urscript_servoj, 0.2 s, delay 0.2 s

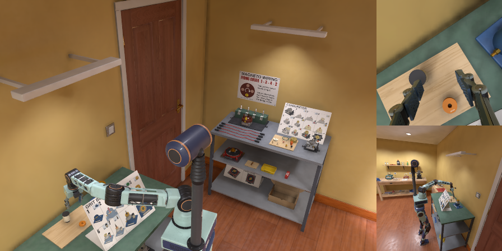R joints -35 78 -71 59 67 63 8, 755 52 960, 28 -14 -95, -46 -89 0, 66. Torso joints 429. Base. Camera -415 1130 2307, 32 -82 -48, -93 -37 1
servoj([-0.6154, 1.3580, -1.2431, 1.0231, 1.1720, 1.0912, 0.1466])
rq_move(133)
set_torso([0.429])
set_base([0.000, 0.000, 0.0000])

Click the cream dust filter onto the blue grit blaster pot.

servoj([-0.5928, 1.3382, -1.1475, 1.0193, 1.2174, 0.9863, -0.1872])
set_base([0.000, 0.000, -0.0003])
